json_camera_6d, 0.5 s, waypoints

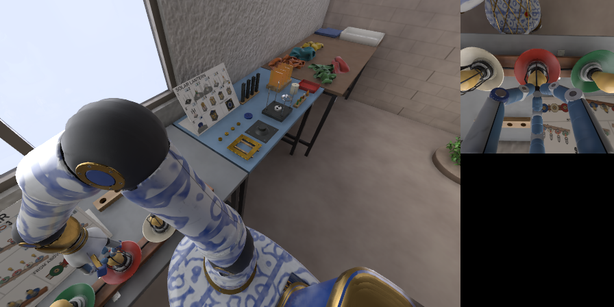R -366 301 544, -1 65 76, -93 28 -25, 14, tips 0 -13 146, 12 7 145, -15 9 147. Base. Camera 1602, 0 -65 -76
{"arm": {"position": [-0.366, 0.301, 0.544], "rotation": [0.376, 0.710, -0.595, -0.927, 0.281, -0.250], "gripper": 0.014, "thumb": [0.000, -0.013, 0.146], "index": [0.012, 0.007, 0.145], "middle": [-0.015, 0.009, 0.147]}, "base": [0.000, 0.000, 0.000]}

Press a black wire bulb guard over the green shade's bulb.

{"arm": {"position": [-0.374, 0.274, 0.531], "rotation": [0.376, 0.710, -0.595, -0.926, 0.281, -0.251], "gripper": 0.035, "thumb": [0.000, -0.025, 0.146], "index": [0.022, 0.013, 0.146], "middle": [-0.023, 0.013, 0.147]}, "base": [0.000, 0.000, 0.000]}
